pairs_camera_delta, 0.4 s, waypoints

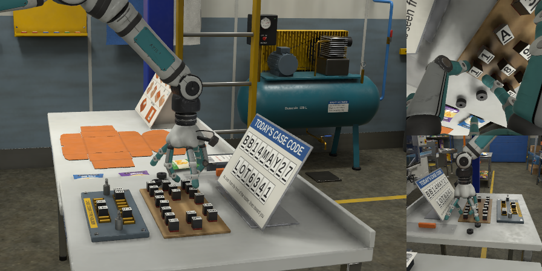R -51 112 1692, -3 97 24, -100 -4 4, 94, tips 0 -25 146, 111 -36 130, 13 18 146, -69 95 129, -111 -36 130. Base. Camera 563, 2 -97 -25

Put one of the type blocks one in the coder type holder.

position x=+0 y=+9 z=+2 rotation rx=+0.3 ry=+0.1 rz=-0.3 grip=+1 thumb thumb_x=+0 thumb_y=-1 thumb_z=-1 index index_x=+1 index_y=-1 index_z=-1 middle middle_x=-1 middle_y=+0 middle_z=+0 ring ring_x=+1 ring_y=-1 ring_z=+1 little little_x=-1 little_y=-1 little_z=-1
